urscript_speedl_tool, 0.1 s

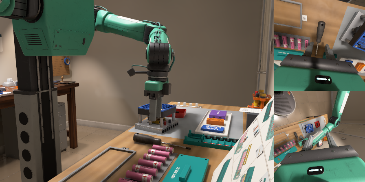R -125 -254 808, 30 71 64, 31 -71 64, 50. L 62 204 775, -5 100 2, 41 0 91, 42. Base. Camera 309, 0 15 99, 100 1 0

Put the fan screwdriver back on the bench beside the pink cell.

speedl(in_tool([0.000, 0.000, 0.000, 0.00, 0.00, 0.00]), a=5) # right
rq_move(140) # right
speedl(in_tool([0.245, 0.054, -0.087, 0.00, 0.00, 0.00]), a=5) # left
rq_move(158) # left
set_base([0.000, 0.000, 0.00])
